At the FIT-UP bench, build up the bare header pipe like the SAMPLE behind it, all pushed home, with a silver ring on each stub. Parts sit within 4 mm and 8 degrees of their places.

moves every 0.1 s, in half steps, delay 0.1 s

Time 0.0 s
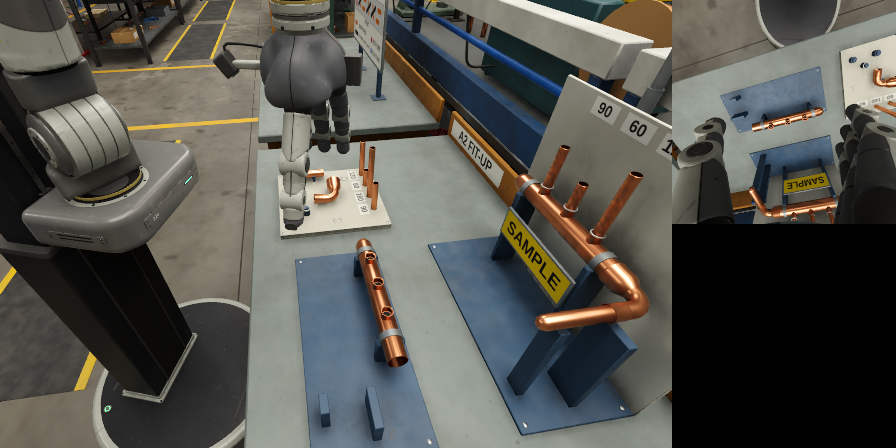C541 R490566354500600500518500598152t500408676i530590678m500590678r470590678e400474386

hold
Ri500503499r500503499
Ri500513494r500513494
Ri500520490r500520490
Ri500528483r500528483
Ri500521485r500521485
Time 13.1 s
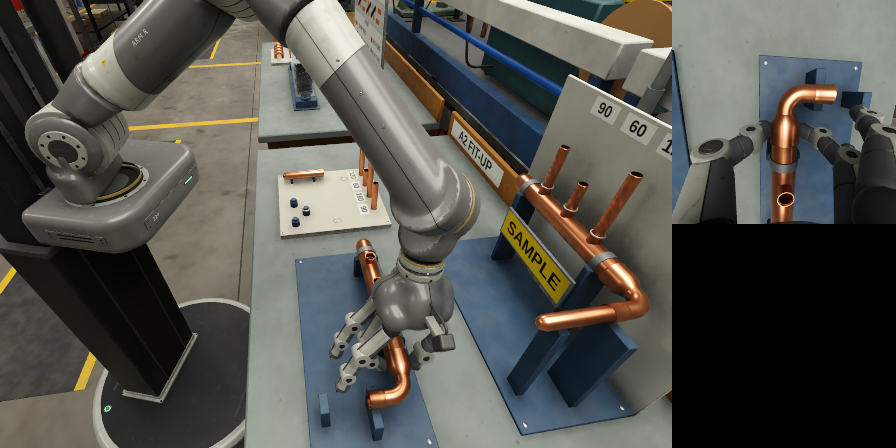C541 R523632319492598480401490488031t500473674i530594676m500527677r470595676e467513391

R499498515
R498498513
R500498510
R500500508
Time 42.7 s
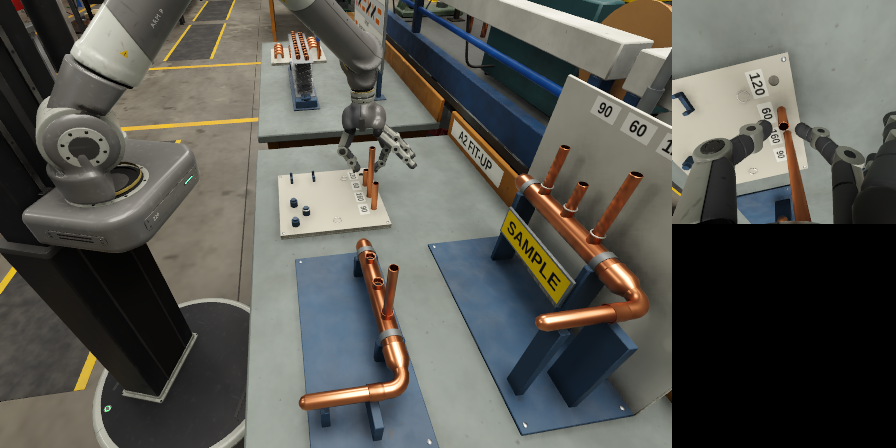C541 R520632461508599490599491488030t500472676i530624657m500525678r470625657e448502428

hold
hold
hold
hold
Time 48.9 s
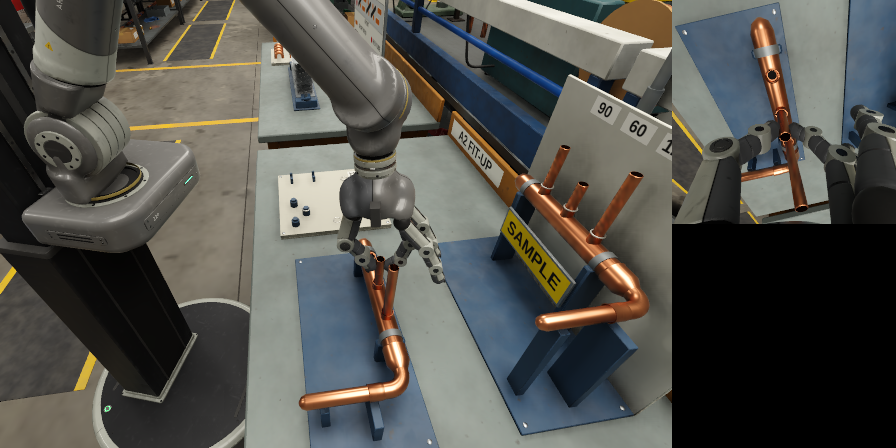C541 R517613354510599490599489489008t500483675i530596676m500515677r470595676e436485386

R500516500
R500520500
R500522500
R500518500
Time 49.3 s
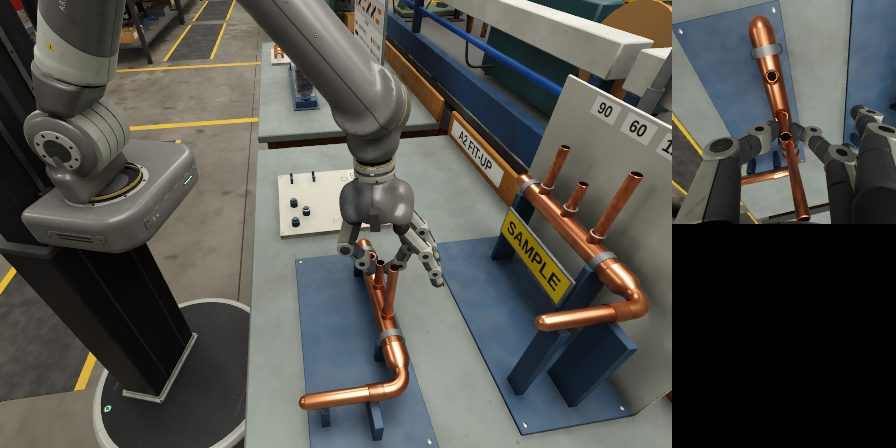C541 R518615354510599490599489489008t500484675i530596676m500515677r470595676e437486386

R500518500500500502500
R500512500
R500504500
R500502500
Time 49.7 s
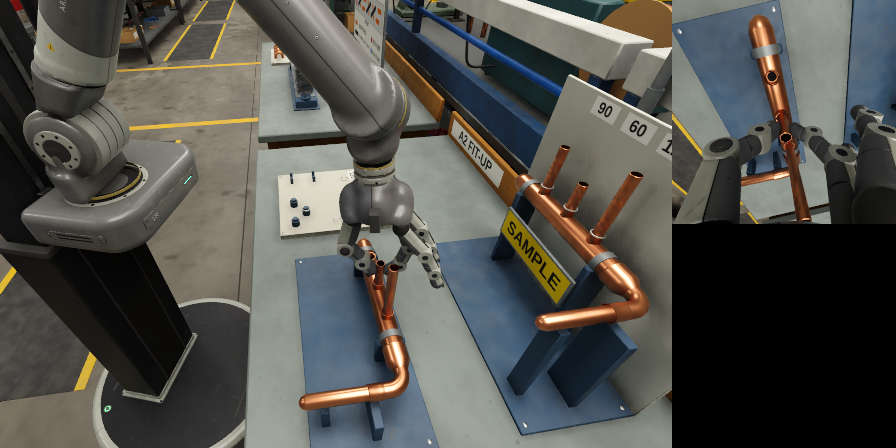C541 R517615354510599490599489489008t500484674i530596676m500515677r470595676e437486386

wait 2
R500504500t500514494m500477490
R500506500t500501500m500499500
Rt500499500m500501500
R500504500t500498500m500502500
R500492502t500496500m500502500
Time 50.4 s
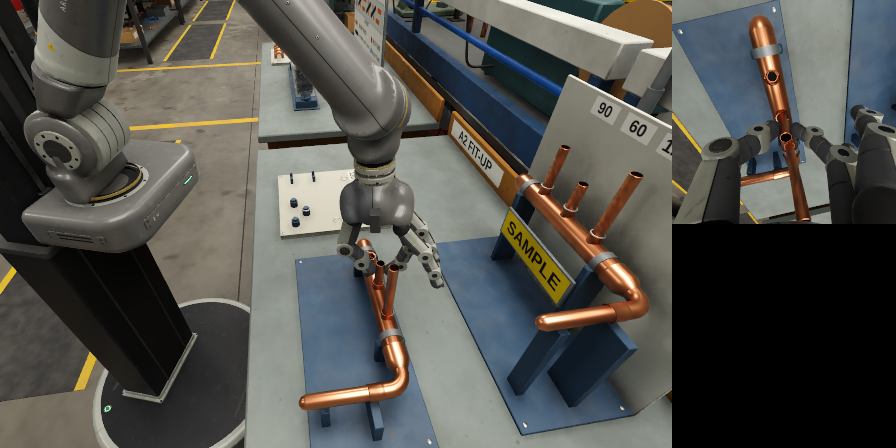C541 R517615354509599490599490489013t500482675i530596676m500518678r470595676e437486386

R499478506500498500500t500492500i500508496m500507500r500509496
R501478524500496500500t500491500i500517490m500507500r500518490
R504488544500496500500t500494500i500521487r500519489
R507500566500492502500i500519487r500516489
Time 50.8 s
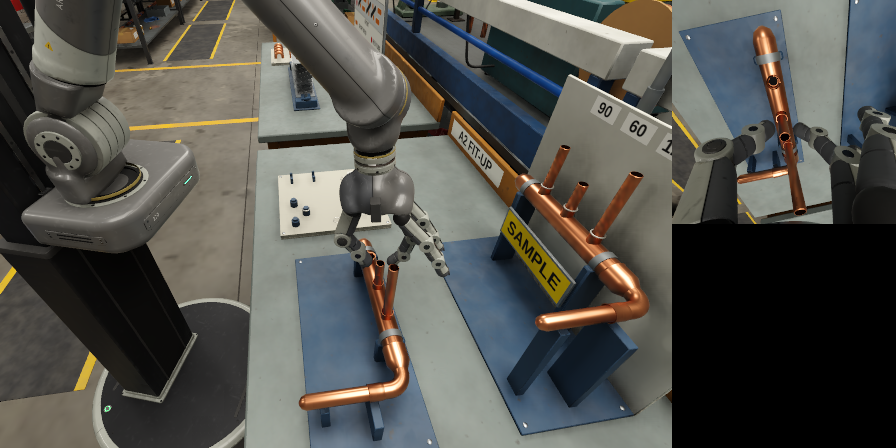C541 R518612357510599491599489490026t500474675i530607670m500524678r470607670e435485387

R506506584502486502500t500499501i500513490r500513490
R506508595502484502500i500507494r500509492
R507508598504482501500i500503497r500506495
R510508602504480501500i500503497
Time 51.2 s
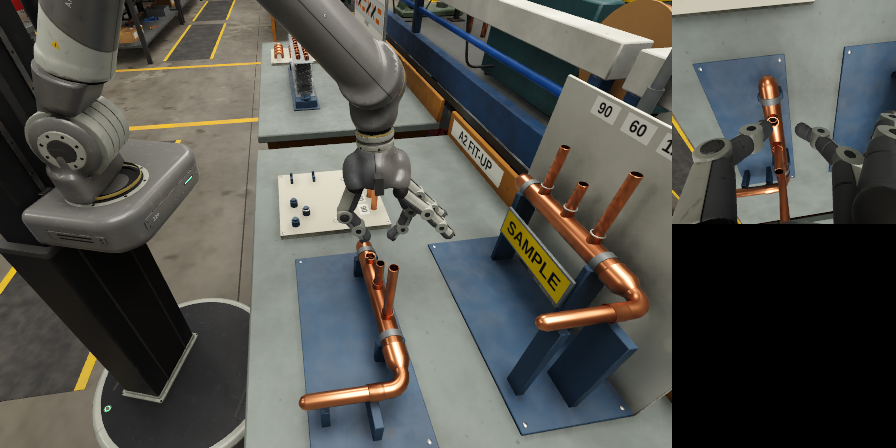C541 R519613376509599493600491501030t500472676i530622660m500525678r470622659e435485392

R509508600504478501500i500504496e508506529
R507508600504478501500
R507510598504478501500
R509508598504478501500
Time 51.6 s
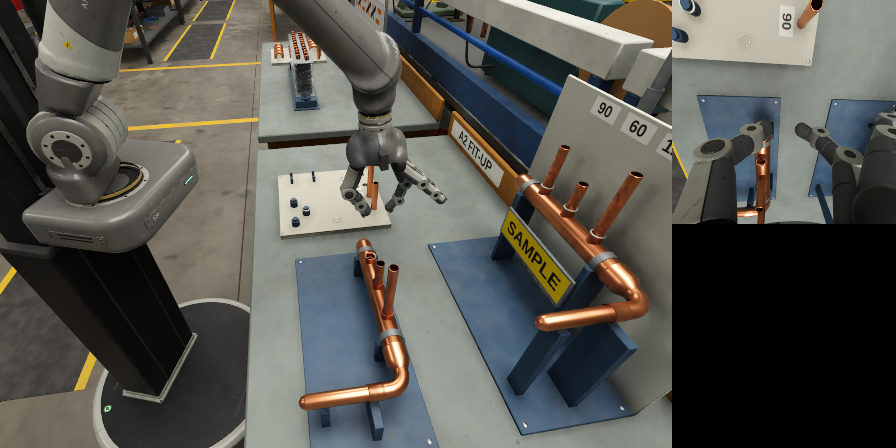C541 R521615398509600497598491517030t500472676i530621660m500525678r470624657e436486398

R509508598504478501500
R507508600504480499500
R507510597504484499500
R506516584504486499500
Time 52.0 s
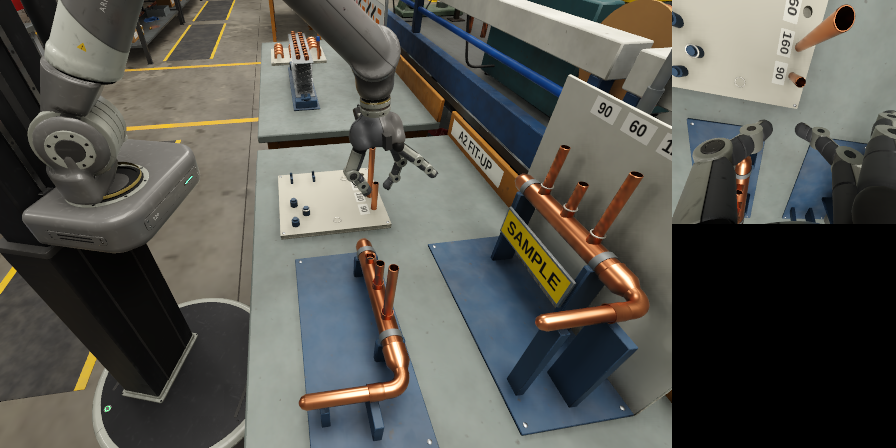C541 R523617420509600501594491532030t500472676i530621660m500525678r470624657e439488403

R507524568504490499500
R504540542504494499500
R501552518502496500500
R501554504
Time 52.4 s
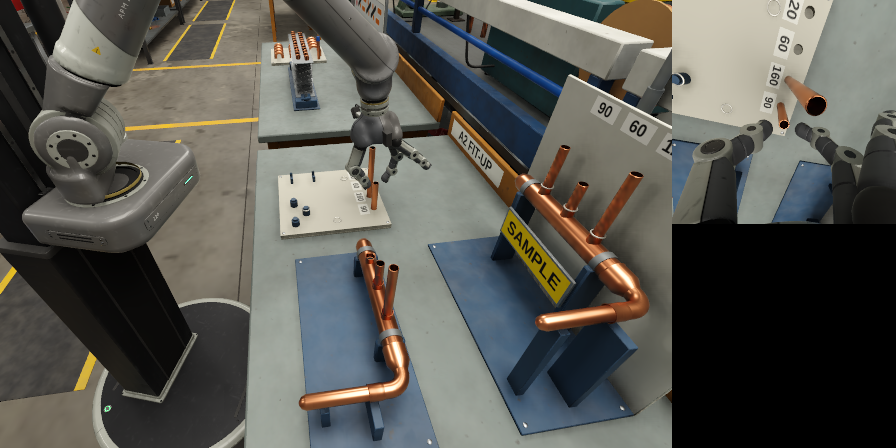C541 R524624433508600503592491538030t500472676i530621660m500525678r470624657e444492408

R500544500
R500524498
R500508498
hold
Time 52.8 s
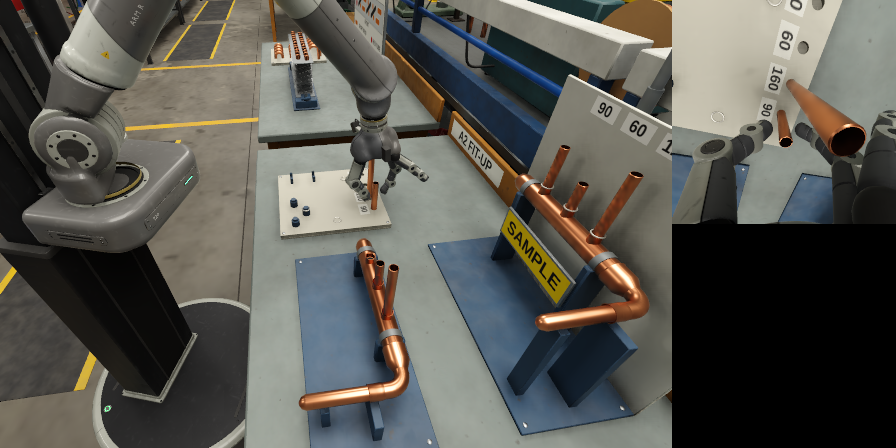C541 R524632433508600504592491538030t500472676i530621660m500525678r470624657e449496410

hold
R498500500t500505500i500503497m500495500
R498502502
Rt500506500
Rt500505500i500504496m500495500
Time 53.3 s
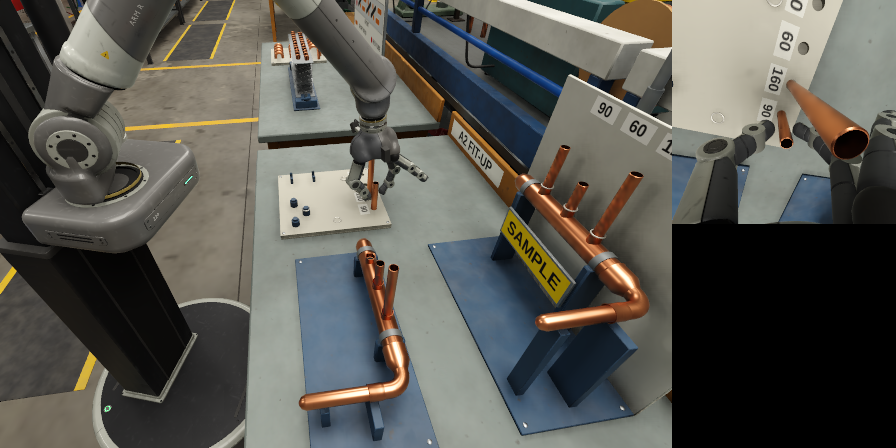C541 R524632434509600504592491538022t500476676i530620661m500521678r470624657e449496410

Rt500505500
Rt500505500m500495500
Rt500505500m500495500
Rt500501500m500499500
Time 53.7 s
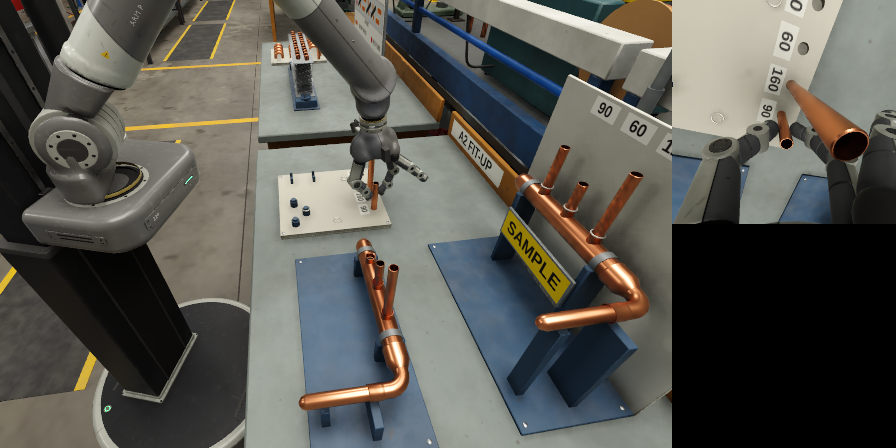C541 R524632434509600504592491538013t500481676i530620661m500518678r470624657e449496410

Rt500511495i500503498m500483492r500497503
Rt500521489i500499501m500467482r500493506
Rt500529484i500495504m500458474r500493506
Rt500527485i500491507m500459475r500492506
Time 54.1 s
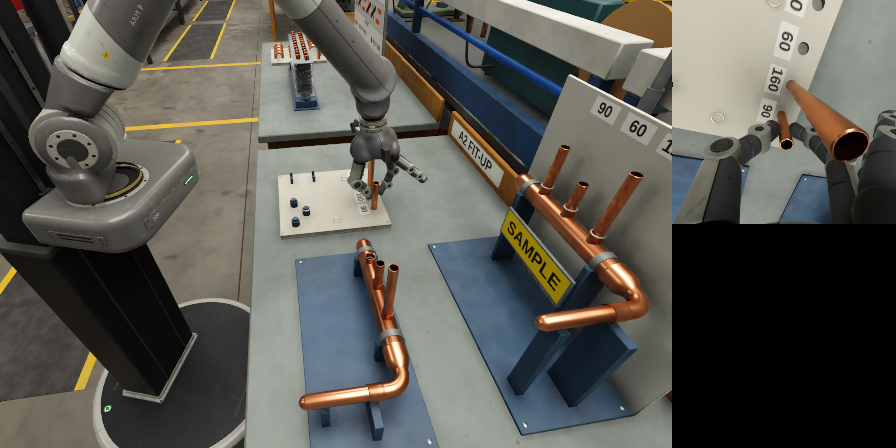C541 R524632434509600504592491538009t500483675i530620661m500516677r470620661e449496410

Rt500527486i500491506r500492506
R500494500i500492505r500492506
R500486500i500492505m500458475r500492505
R500478500i500492505r500492505
